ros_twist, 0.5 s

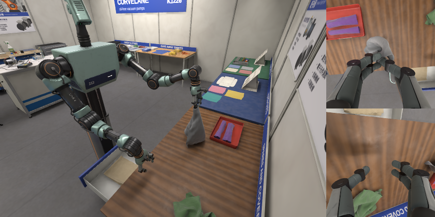R 551 -106 937, 9 31 -95, -9 95 30, 50, tips 0 -34 146, 12 33 147, -12 33 147. L 661 326 1182, 17 0 -99, -14 -99 -3, 0, tips 0 6 144, 12 -6 146, -12 -5 145. Base. Camera 950 -513 1716, -47 69 -55, 83 56 -2

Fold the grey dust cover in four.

right_twist: {linear: {x: 0.000, y: 0.000, z: 0.000}, angular: {x: 0.00, y: 0.00, z: 0.00}}
right_gripper: {position: 0.050}
right_thumb: {thumb_x: 0.000, thumb_y: 0.000, thumb_z: 0.000}
right_index: {index_x: 0.000, index_y: 0.000, index_z: 0.000}
right_middle: {middle_x: 0.000, middle_y: 0.000, middle_z: 0.000}
left_twist: {linear: {x: 0.030, y: -0.052, z: 0.080}, angular: {x: 0.00, y: -0.04, z: 0.00}}
left_gripper: {position: 0.000}
left_thumb: {thumb_x: 0.000, thumb_y: 0.000, thumb_z: 0.000}
left_index: {index_x: 0.000, index_y: 0.000, index_z: 0.000}
left_middle: {middle_x: 0.000, middle_y: 0.000, middle_z: 0.000}
cmd_vel: {linear: {x: 0.000, y: 0.000}, angular: {z: 0.000}}
